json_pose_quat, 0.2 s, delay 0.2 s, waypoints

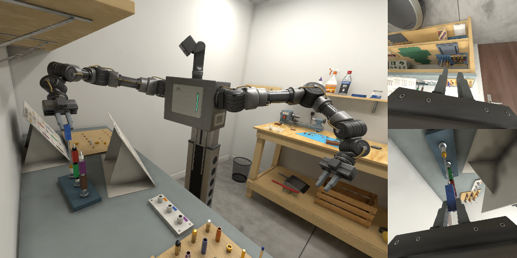R 668 -172 1110, 9 71 -70, -99 12 0, 18. L 94 702 975, 59 -32 -74, 54 84 7, 22. Base. Camera 917 616 1341, -79 -55 -28, -59 80 9
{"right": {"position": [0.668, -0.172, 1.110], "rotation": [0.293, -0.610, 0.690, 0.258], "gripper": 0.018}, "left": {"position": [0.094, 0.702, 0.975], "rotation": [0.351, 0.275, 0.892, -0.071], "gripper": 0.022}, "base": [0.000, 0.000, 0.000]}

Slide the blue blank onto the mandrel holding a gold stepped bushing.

{"right": {"position": [0.668, -0.172, 1.062], "gripper": 0.013}, "base": [0.000, 0.000, 0.001]}
